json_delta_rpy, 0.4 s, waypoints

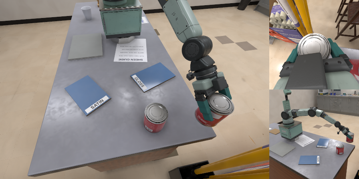R 782 239 1067, 72 24 -65, 32 -95 0, 91. Camera 933 -80 1449, -61 11 -79, 19 98 0

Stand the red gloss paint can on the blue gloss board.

{"arm": {"position": {"x": -140.9, "y": -54.0, "z": 1.8}, "rotation": {"roll": 0.1, "pitch": -0.2, "yaw": -0.2}, "grip": 0.72}}
